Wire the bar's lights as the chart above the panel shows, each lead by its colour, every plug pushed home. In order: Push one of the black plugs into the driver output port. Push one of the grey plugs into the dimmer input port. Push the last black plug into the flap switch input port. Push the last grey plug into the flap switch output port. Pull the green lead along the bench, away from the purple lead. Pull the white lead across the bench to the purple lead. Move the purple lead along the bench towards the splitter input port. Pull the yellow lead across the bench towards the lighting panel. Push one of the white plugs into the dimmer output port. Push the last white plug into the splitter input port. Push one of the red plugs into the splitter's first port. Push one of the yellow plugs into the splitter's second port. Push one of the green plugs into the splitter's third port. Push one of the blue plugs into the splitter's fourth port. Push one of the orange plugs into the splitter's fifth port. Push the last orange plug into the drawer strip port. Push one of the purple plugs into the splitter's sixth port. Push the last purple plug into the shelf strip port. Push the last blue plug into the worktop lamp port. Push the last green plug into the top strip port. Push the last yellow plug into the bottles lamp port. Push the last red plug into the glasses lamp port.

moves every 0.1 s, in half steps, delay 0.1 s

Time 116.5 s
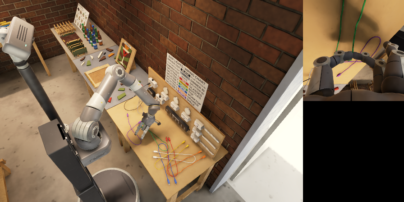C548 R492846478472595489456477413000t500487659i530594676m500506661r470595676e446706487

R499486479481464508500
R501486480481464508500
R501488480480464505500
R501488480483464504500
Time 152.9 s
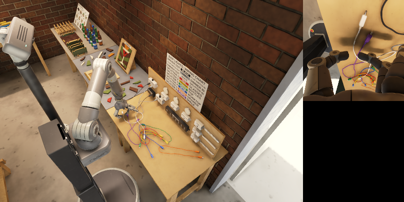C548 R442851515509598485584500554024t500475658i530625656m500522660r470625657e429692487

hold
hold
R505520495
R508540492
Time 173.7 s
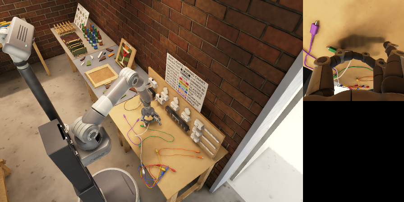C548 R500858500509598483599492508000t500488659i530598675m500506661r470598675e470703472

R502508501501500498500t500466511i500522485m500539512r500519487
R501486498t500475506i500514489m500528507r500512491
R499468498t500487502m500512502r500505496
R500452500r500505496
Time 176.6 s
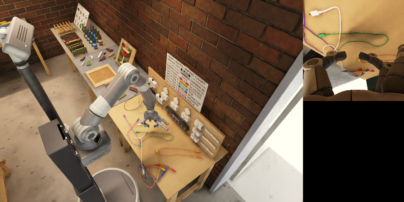C548 R506836469504598482599493487032t500469657i530624657m500524660r470623659e474678452

R522502382499524504500t500504500m500498499
R523504380501524502500t500508497i500496504m500490495r500499501
R521506379501524502500t500501500i500501500m500499500r500502498
R521506381499524504500t500504498i500497503m500493497r500500499
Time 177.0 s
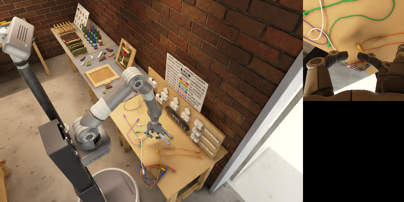C548 R511837442499598483595496469020t500475657i530624658m500518658r470622659e482676437

R522504384499524504500t500500501i500501499m500504502r500503497
R522504382501524502500m500504502r500504496
R522506382501524502500r500503497
R522508382501524502500i500502498r500503497
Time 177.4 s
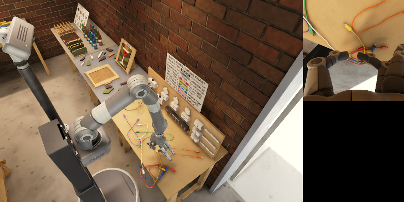C548 R516838416493598484588498452023t500475657i530623659m500522660r470621661e490676420

R523514388501522502500
R519524395500520500500i500503497r500503497e527524420
R516534405500516500500e527532428
R515542417500512500500r500503497
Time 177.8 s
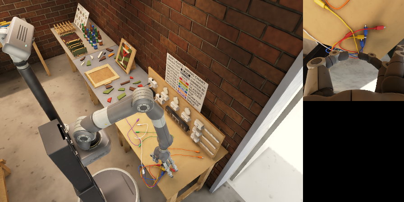C548 R520843393490599486579500439024t500475657i530622659m500522660r470618662e496681402

R513542433500510500500r500503497
R509536451500506500500r500503497
R506524469r500503497
R502512486r500505496
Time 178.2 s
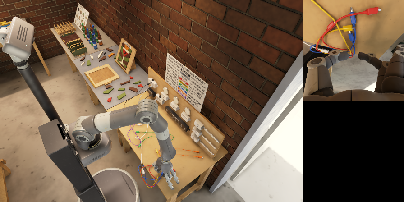C548 R522851382488598487576500435024t500475658i530622659m500522660r470616664e500689394

hold
Rr500506495
Rr500505495
R500500500500502500500r500504496
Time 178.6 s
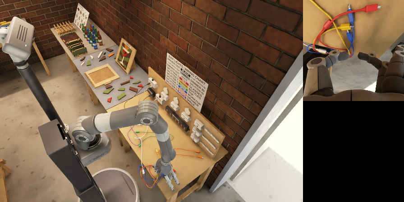C548 R522851381489599487576500435024t500475658i530622659m500522660r470621660e500689394

Rr500504496
R500508500500504500500
R496526499500512500500
R494540498500516500500
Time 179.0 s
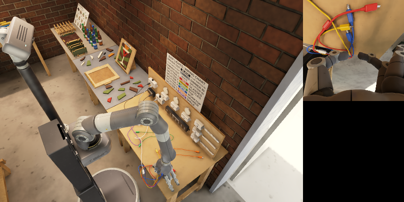C548 R522854381488598487573500432024t500475658i530622659m500522660r470621661e501691394

R496544499500514500500
R498540499500510500500
R498534499
R498524499
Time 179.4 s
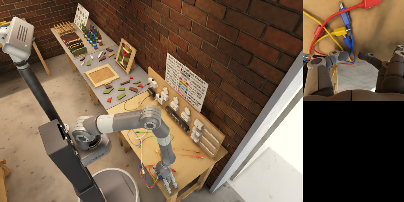C548 R521863381487598488567500426024t500475658i530622659m500522660r470621661e504699394

hold
Ri500502498
hold
Rt500505501m500495500r500504496
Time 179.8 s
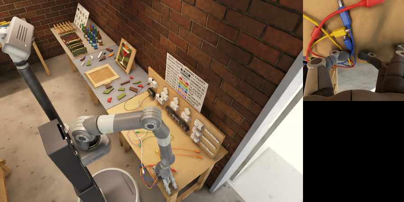C548 R521864381487598488568500426024t500475657i530623658m500522660r470621661e505700394

hold
Rm500495500
Rt500504500m500495500
R502504499m500495500
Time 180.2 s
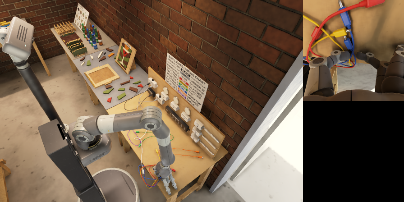C548 R521864381487598488568500426014t500479658i530623658m500516660r470620661e505700394

Rt500504500m500495500
Rt500499500m500495500
Rm500495500
Rm500495500
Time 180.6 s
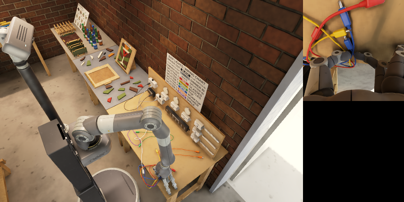C548 R521864381487598488567500426007t500480657i530623658m500510660r470620661e505700394

Rm500495500
Rm500495500
Rt500502501m500498499
R502494501500500500500t500507498i500499501m500491494r500502498
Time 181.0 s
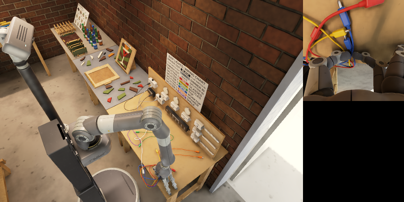C548 R521864381488599488568500426002t500480657i530623658m500505660r470620661e505700394

R505480503498500499500t500513494i500496503m500483488r500499501
R509466506497500497500t500517491i500493506m500477483r500496503
R512460509497500497500t500516491i500492506r500494505
R517460515497500497500t500516491i500492506m500477483r500493505
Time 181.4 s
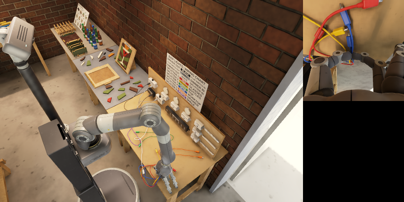C548 R523858382489598486568497426000t500484657i530617664m500503659r470615665e503695398

R527466517497500497500t500516491i500492506r500492505
R535474524i500492505m500476482r500494504
R542486528498500499500t500516490r500493504
R548494531498500499500t500517490m500475482r500493504e504510516
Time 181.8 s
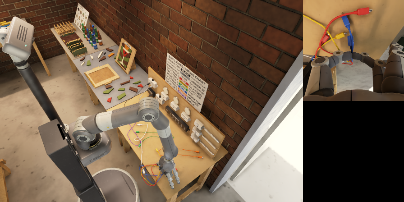C548 R531852387491598485567495426000t500484658i530606671m500504660r470607671e501692402

R548496531498500499500i500495503e505514512
R548496529i500494503m500475481r500495503
R548498529r500496502
R548496531499500498500t500518489i500496502
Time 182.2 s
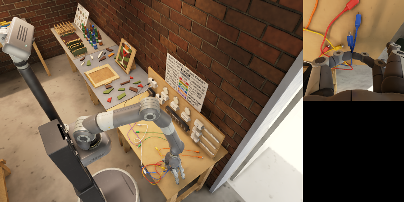C548 R541851394491598484567494426000t500484659i530600674m500504660r470600674e503695405

R547496533i500496502
R548498531r500498501
R548498529r500498501
R548496529499500498500i500498500
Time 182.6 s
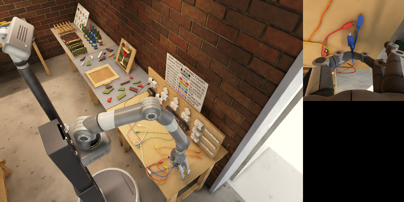C548 R552851400492598483567493426000t500485659i530597676m500504661r470597676e504700409

R548496531
R544496530i500499500r500499500
R540498527
R532498519r500499500
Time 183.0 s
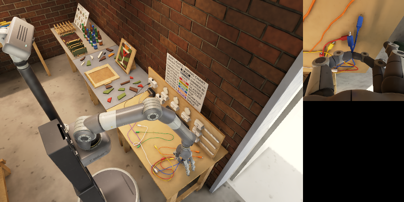C548 R562850407492598482567492426000t500485659i530595676m500504661r470596676e505705412

R514500510r500499500
hold
hold
hold
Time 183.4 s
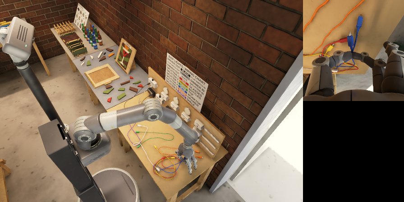C548 R563850408493598482567492426000t500485659i530595676m500504661r470595676e505706413

hold
hold
hold
hold
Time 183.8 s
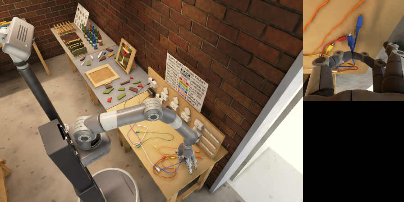C548 R563850408493598482567492426000t500485659i530595676m500504661r470595676e505706413

hold
R505510483500508500500
R509520465500514500500
R511530457500516500500
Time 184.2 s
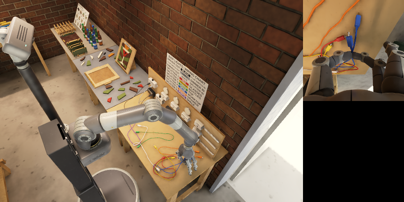C548 R564852404492598483563492423000t500485659i530595676m500504661r470595676e506709411

R511532459500516500500t500517489m500475481
R506536470500512500500t500508495i500508496m500487491r500508496
R503532480t500491503i500517491m500514504r500517491
R502520492t500475507i500522487m500534508r500523487
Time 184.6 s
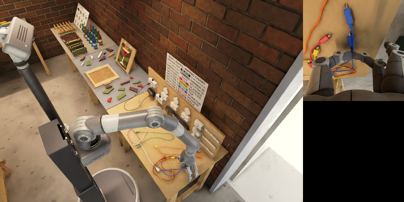C548 R566860398490598483556492418000t500484659i530603672m500505661r470603672e508717407

R501502498t500472507i500516489m500539508r500519487
R499478502t500480505i500514489m500526505r500514489
R500458500m500510501e493462494
R498446499t500497500e491454494
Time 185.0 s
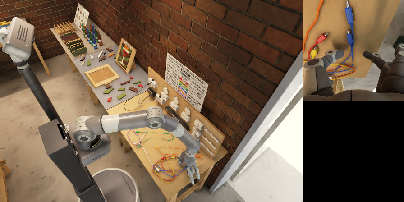C548 R566856398491598483557492418059t500459666i530622659m500541669r470623658e508713407

R500440500t500499500e488450497
R498436499e486448498
R494438500498494501500e484448500
R475456502497476505500t500499500e484454506
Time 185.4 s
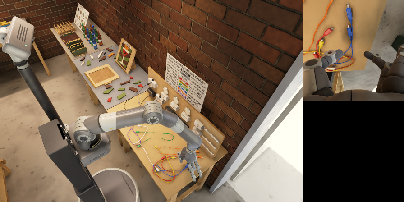C548 R565842397491598483558491419060t500458667i530624657m500541669r470624657e505701406

R457476507494460507500t500502498m500495494
R446492509492450506500t500512491m500488491
R442498508492446508500m500488492
R441502505490446508500m500490496
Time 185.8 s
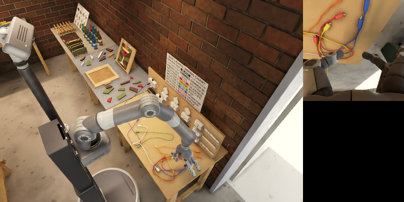C548 R554839399494597475583491445041t500466660i530624657m500531661r470624657e501692411

R443502506488446505500m500494499
R442500508489446503500t500502500m500495500
R440500509489446503500t500502501m500496500
R440500507489448501500t500503501
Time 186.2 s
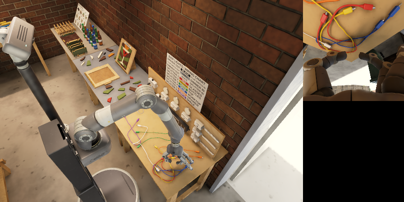C548 R542840400504594467598491485030t500470657i530624657m500524660r470624657e495686422

R443500506489448501500t500504501m500499500
R449500505490456499500t500506499i500498502m500496498r500498502e463492577
R457502505492464498500t500503500i500501500m500499500r500501500e462502581
R462502504492466498500t500502499i500499501m500496498r500499501
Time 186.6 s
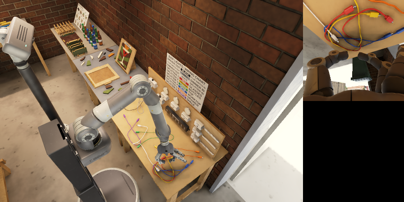C548 R531840401517592465597490520022t500475657i530624657m500521659r470624657e487683439

R464502503492470498500t500500501i500501499m500502501r500500499
R466502504494472498500
R468502502494474498500r500504496
R469504500494474498500r500505496e432562602
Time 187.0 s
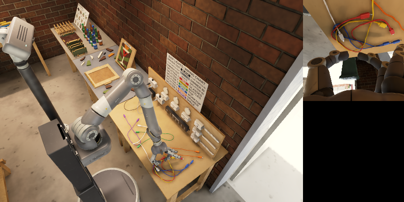C548 R524840402525590465590491542024t500475658i530622659m500522660r470620661e474692464

R466520497497470497500e434586596
R463538492497466497500e438614587
R468544488497468497500i500503497r500501499e457610561
R477544486499476498500e479592534
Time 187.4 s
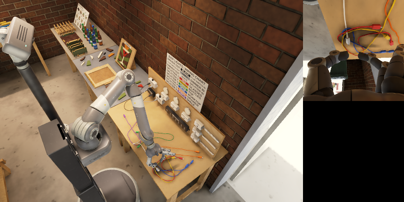C548 R516847401534589470578491562024t500475658i530622659m500523660r470625657e462713481

R487534488501486498500e491558518
R493516494e496526507
Ri500504496
hold
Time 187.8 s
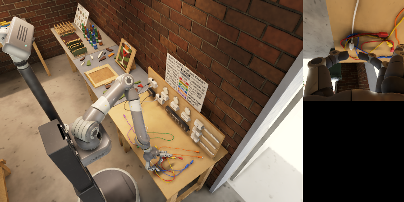C548 R515851399537589472574490567024t500475658i530622659m500522660r470625657e460721483

hold
R501504498
R501516496499504496500
R503530495498508493500
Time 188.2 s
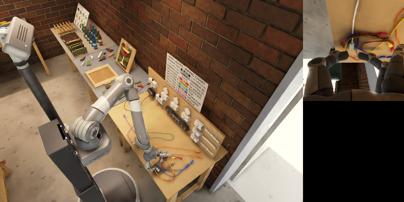C548 R515852399538588472574489566024t500475658i530622659m500522660r470625657e460723484

R502536494500508494500
R503534497499504496500
R501528498499502498500
R500522500
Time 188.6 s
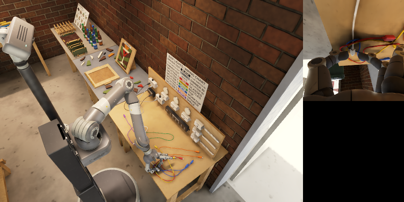C548 R515860398539587469577487563024t500475658i530622659m500522660r470625657e459732485

R500512500
hold
hold
Rt500504499i500503498m500496500
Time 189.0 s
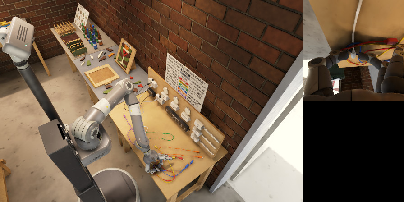C548 R515861398540587469577487563024t500475658i530622659m500522660r470625657e459733485

Rt500505500m500495500
Rm500495500
Rt500504500m500495500
Rt500503500m500495500
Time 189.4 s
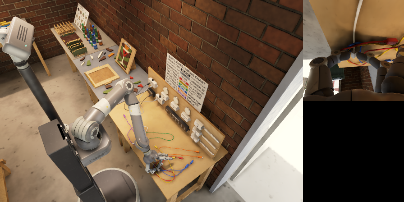C548 R515861398540587469577487563014t500480658i530624657m500517660r470625657e459733485

Rt500504500m500495500
Rt500504500m500495500
Rt500504499m500500499
Rt500503498i500499501m500494497r500499501
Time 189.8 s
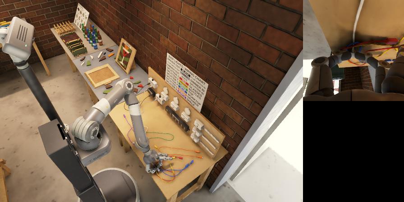C548 R515861398540587469577487563007t500483659i530625657m500513661r470625657e459733485

Rt500509494i500494505m500484491r500495504
Rt500514491i500493506m500476485r500493506
Rt500515490i500492506m500475483r500493506
Rt500516489i500492506m500474483r500492506
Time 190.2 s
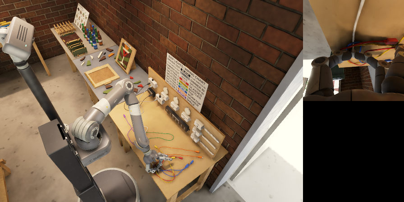C548 R515861398540587469577487563006t500483659i530618663m500512660r470619662e459733485

Rt500517489i500492506r500492506
Ri500492505m500474483r500492506
Ri500492505r500492505
Ri500492505m500474482r500493504
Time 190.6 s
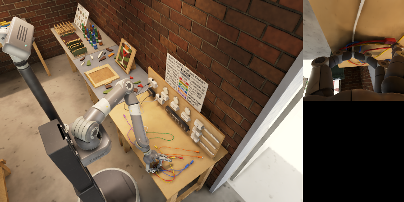C548 R515861398540587470577487563005t500483659i530610668m500512660r470609669e459733485

Rt500518488i500492505
Ri500492505r500494503
Ri500492505r500494503
Ri500491504m500473482r500494503
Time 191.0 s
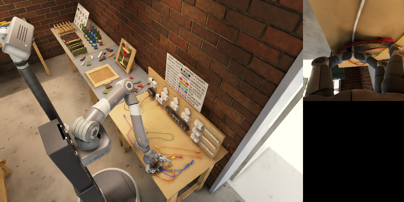C548 R515861398540587470577487563005t500483659i530604672m500512660r470601673e459733485

Ri500493504r500495502
hold
R499502498i500493504r500497501
Ri500494503r500498501
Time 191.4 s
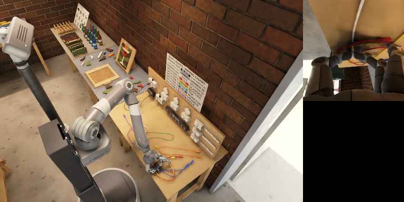C548 R515861398540587470577486563005t500483659i530602673m500512660r470595676e459733485

hold
hold
R499482498
R499460498
R500444500498502499500e491444504
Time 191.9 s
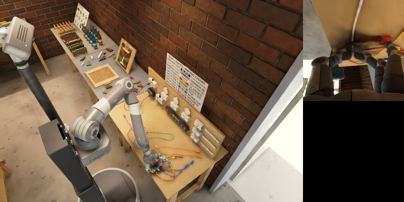C548 R515857398540587470577487563005t500483660i530598675m500511660r470595676e459729485

R501434502499504498500i500497501e484436504
R502420507495510495500e472424503
R501412511492514490500e457414505
R501402513491518487500e446408502
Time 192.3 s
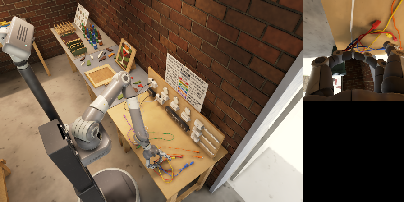C548 R516840399542584465580485558005t500483660i530594676m500511660r470594676e453713486

R500398515489522485500
R502394515488524484500
R505394514487524486500
R504394516485524486500t500520486m500475484
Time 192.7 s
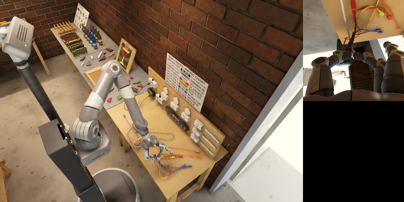C548 R516816402543576451587480546000t500483660i530594676m500502653r470594676e440691483

R504396516485524486500t500519486m500484492
R504396517485524488500t500519487m500483491
R506396516483524487500
R507396514483524487500m500482490
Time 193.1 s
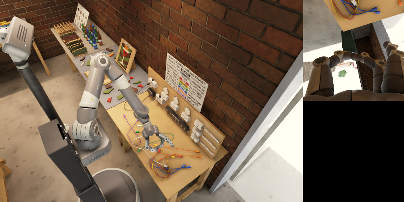C548 R517793405540566437591475532000t500485660i530594676m500503655r470594676e427676478

R506394516483524487500t500519487
R505412514484522490500
R504454509
Rt500515489i500492503m500486493r500493503
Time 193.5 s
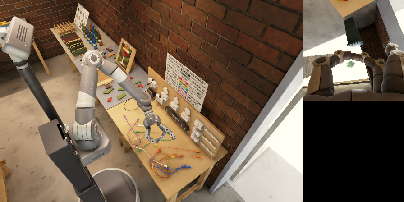C548 R517775407535558426593471521000t500485660i530594676m500503655r470594676e420671475

Rt500511492i500491503m500491497r500491504
Rt500507494i500491503m500496500r500491503
R500502500502498501500t500505495i500495502m500500501r500494502
R502512499507490504500t500497499i500509497m500510506r500509496
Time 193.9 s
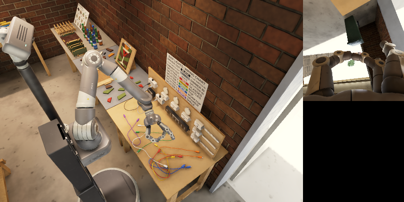C548 R518776408535558426593472522000t500484660i530585680m500503655r470585680e420672476

R507522496511482507500t500483504i500521490m500527512r500525488
R514536495515472512500t500475506i500531484m500535511r500530484
R516548494520464518500t500475507i500528482m500529507r500520488
R518554494524458521500i500518487m500516503r500516489
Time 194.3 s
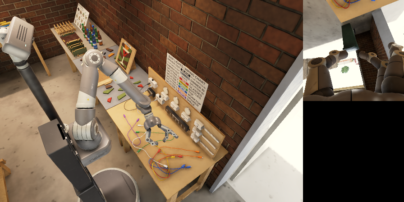C548 R520784407542568440590477537048t500464665i530615665m500536668r470613666e425666470

R518554494526458521500t500492502i500510492m500506501r500511491
R517548496522464520500r500508493
R517542498518468519500
R515536498516470519500r500503497
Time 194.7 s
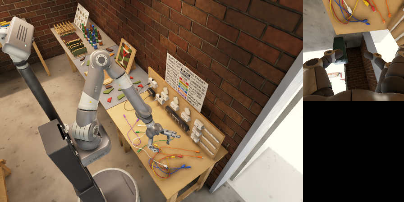C548 R524795407544582464579483558062t500456668i530625657m500542669r470620661e440659458

R511530497512476516500t500501499m500499500r500503497
R511528497511480513500r500503497
R511528499511482515500r500503497
R511526499509482515500r500503497
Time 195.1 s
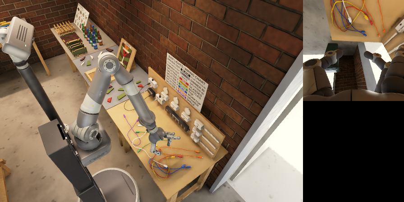C548 R526802407539589477570487570061t500457667i530625657m500541669r470618662e454655443

R509520496507484512500r500503497
R507518498508486510500r500503497
R506518500506488510500
R507520498506488510500r500505496
